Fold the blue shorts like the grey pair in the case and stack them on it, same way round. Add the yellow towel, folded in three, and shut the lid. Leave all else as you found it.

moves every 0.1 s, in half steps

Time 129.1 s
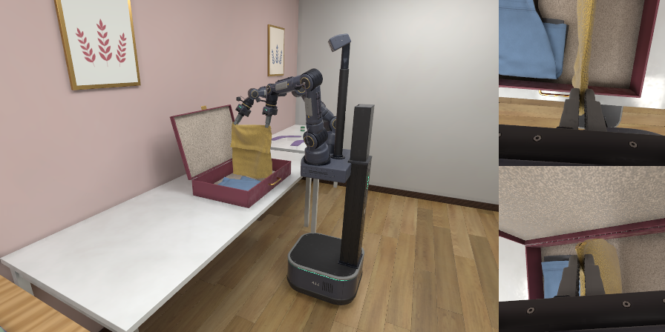C518 R475593743447584490545538581006e583538764 L527593714485599508549500587006e579519646

R511526514497498497500 L511524514
R517528526497498497500 L518528524
R522530537497498494500 L524532536499500499500
R526534541497498494500 L526534541
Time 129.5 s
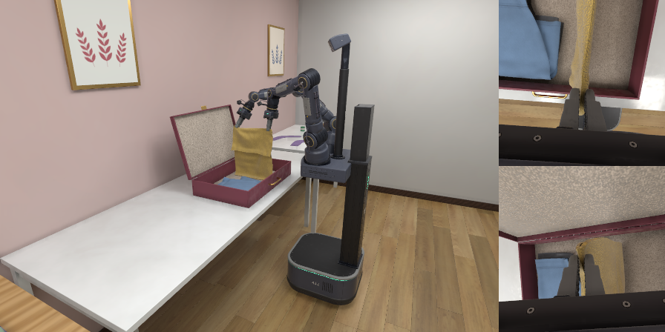C518 R477598747449585488545538581006e584538768 L529598718485599508549500587006e576518650

R526538541497498494500 L526538541500500497500
R525538537497498494500 L525538537500500497500
R522538534497498494500 L522538534
R521540533499498496500 L522540534
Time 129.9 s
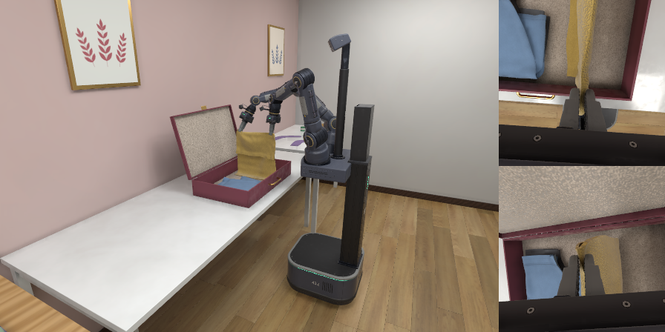C518 R483608756454588485545537581006e586538775 L534608728487599507549500587006e571518658

R521542533499498496500 L521542533500500500500
R522542534499498496500 L522542534
R522542534499498496500 L522542534
R522542534497498494500 L522542534
